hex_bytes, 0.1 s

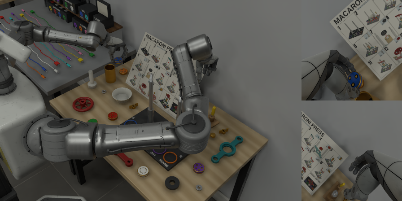R 231 807 1051, -1 100 0, 58 1 82, 50, tips 13 17 134, 26 84 135, 6 83 135, -11 43 72. L -158 980 1419, 1 100 2, -81 2 -58, 41, tips 13 -18 134, 26 -75 136, 7 -76 135, -11 -46 60. Base. Camera 1869, 1 67 74, 100 -2 0

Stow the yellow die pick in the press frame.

79E87F9008077F67A89008008008008008008008008008008008008008EC8AC7E57F6807818C02800800800800800800800800800800800800800800800
